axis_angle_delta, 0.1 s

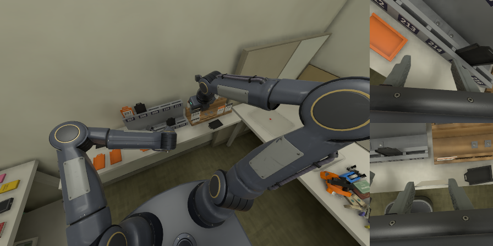R 444 -266 226, 38 0 -93, 2 -100 1, 53. L 458 -61 83, 67 3 -74, 44 -82 37, 65. Base. Camera 42 -30 685, 58 -24 -78, -39 -92 0

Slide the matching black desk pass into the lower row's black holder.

right position: 0.4 3.6 0.8; rotation: 0.40 0.91 0.00 0.6; gripper: 4.7
left position: -0.2 1.9 0.2; rotation: -0.45 0.74 0.50 10.0
base: 0.0 0.0 0.0
